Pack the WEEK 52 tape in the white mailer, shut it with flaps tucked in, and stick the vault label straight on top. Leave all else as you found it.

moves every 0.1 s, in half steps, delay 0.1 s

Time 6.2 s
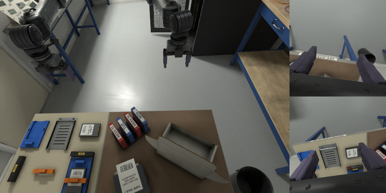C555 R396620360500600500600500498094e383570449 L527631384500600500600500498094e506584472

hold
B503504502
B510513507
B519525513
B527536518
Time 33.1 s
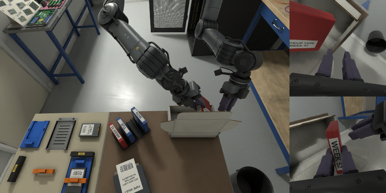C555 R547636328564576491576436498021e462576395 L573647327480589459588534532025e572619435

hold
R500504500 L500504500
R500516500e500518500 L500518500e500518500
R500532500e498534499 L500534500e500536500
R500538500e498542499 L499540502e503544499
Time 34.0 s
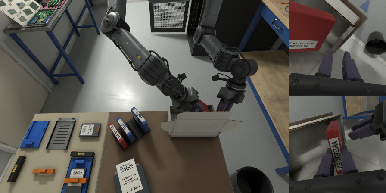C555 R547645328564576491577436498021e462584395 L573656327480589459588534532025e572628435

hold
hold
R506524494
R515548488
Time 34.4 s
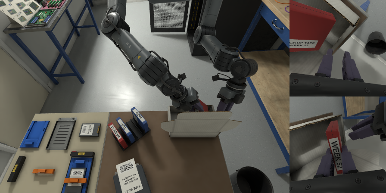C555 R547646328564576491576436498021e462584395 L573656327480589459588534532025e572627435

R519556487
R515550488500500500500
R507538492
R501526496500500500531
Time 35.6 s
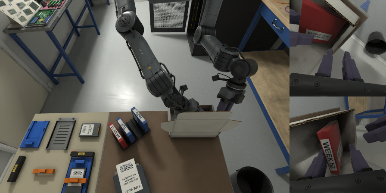C555 R550661325563577491577436498052e478585396 L573656327480589459588534532025e572628435

R483536501501500511500
R483538501501500511500e542494506
R487532500500500513500e540494507
R485532501499500515500e537496508
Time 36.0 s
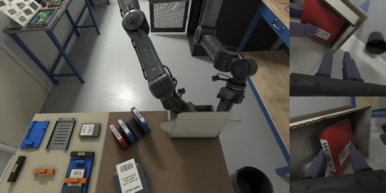C555 R546668325557581492582442498052e484584397 L574656327481589459588534532025e572628435

R484518499e507502504
R479506499e471506492
R473500499e455506489
R477498499e458506492
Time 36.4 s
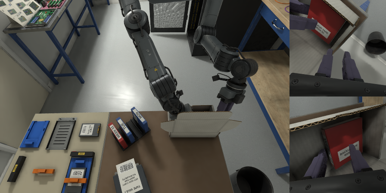C555 R542672325553584492584447498052e485584397 L573656327480589459588534532025e572628435

R489500501e475504494
Re491502497
hold
R498500499
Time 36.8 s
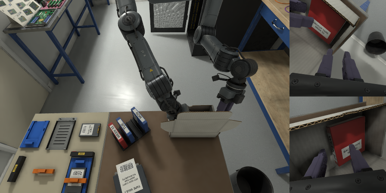C555 R540672325553584492585447498052e479585396 L573656327480589459588534532025e572628435

hold
R497496501 L503498499499502497528
R493472502 L513488494494512492500
R483446501 L525476489491522484500
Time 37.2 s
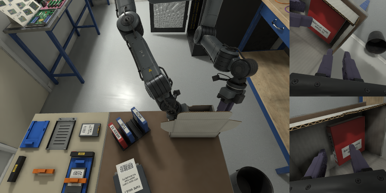C555 R540671325553584492585447498052e478585396 L574655327481589459589533530025e572628435

R475426500496494501500 L528470486490526480500
R472420501491486501500 L528470484488528479500
R465442505485478501500 L530470485488528479500
R458470507480472502500e434484503 L530470487488528479500
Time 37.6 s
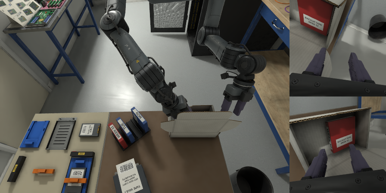C555 R534655325553584491585447507052e462582395 L580649324486588455597521509053e576628433

R454486510478470503500 L530470487490528480500
R455486508478470503500 L528472486490528480500
R453486508478470501500 L526472485487528481500
R453486508478470501500 L525474487487528483500
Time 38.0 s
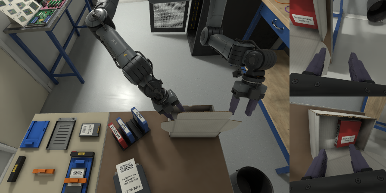C555 R524651327553584488581453534052e448580396 L587642321489586450599505486053e580627432

R455488508478470503500 L519476487489530484500
R456486506478470503500 L517478487491530484500
R456484506478470501500 L515480486491532489500
R456486506478470501500 L510484489492534491500
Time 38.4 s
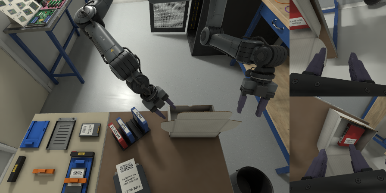C555 R514648329555583487571463559052e437578399 L591637318487583446593491464053e580626430

R456486504478470503500 L503488491492534491500
R461484502478470503500 L503492492494534494500
R467486497478470501500 L501492492495534496500
R470488494478470501500 L496494492495536496500
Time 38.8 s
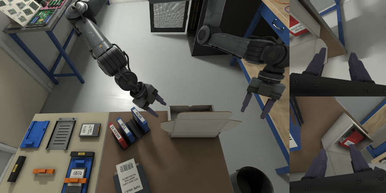C555 R505644330556581485555476580052e428575402 L592635316477581446579484441053e574622425

R474486489476470503500 L492498493497536497500
R482484485476470503500 L489502494498536499500
R487486481478470503500 L489502496499536502500
R494484475478470501500e510474489 L489502496499536502500
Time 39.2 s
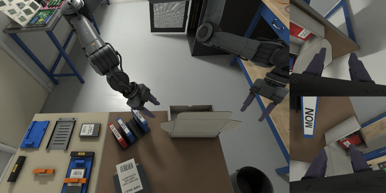C555 R500641328558580485535492593052e425572404 L590634314463580452560481422053e571615419

R500486468478470501500e522478484 L489504496499536502500
R504486463478470503500e532478479 L488504498501534503500
R515486456478470503500e548480476 L488504498501534503500
R520486454478474503500 L488504498499536502500
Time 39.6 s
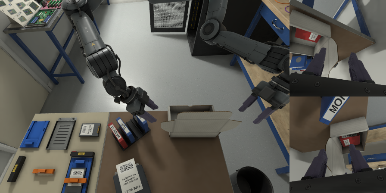C555 R500638320560578485512509599052e429567400 L587635314450579465537482409053e572608412

R514490471487484502500 L488504498499536502500
L487506500501536503500
L487506500501536503500
L490504499501534503500
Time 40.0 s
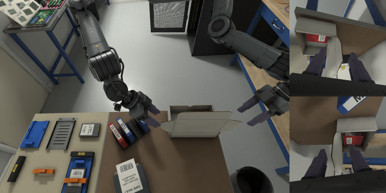C555 R502637315561578485502517599052e437564396 L584636314441578480510483402053e578602406

L496502501499520502500
hold
L497502501500500500500
hold
